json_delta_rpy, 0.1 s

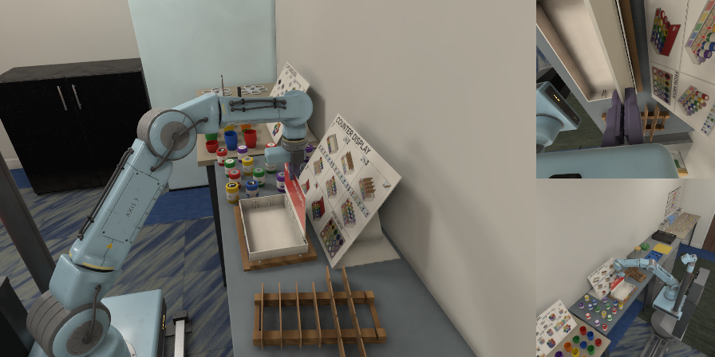R 580 320 191, 0 1 -100, 100 0 0, 2. Base. Camera 384 -496 694, 13 84 -52, 98 -17 -4

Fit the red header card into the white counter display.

{"arm": {"position": {"x": 0.8, "y": -0.1, "z": -2.6}, "rotation": {"roll": 0.3, "pitch": 0.2, "yaw": 0.0}, "grip": 0.00}}
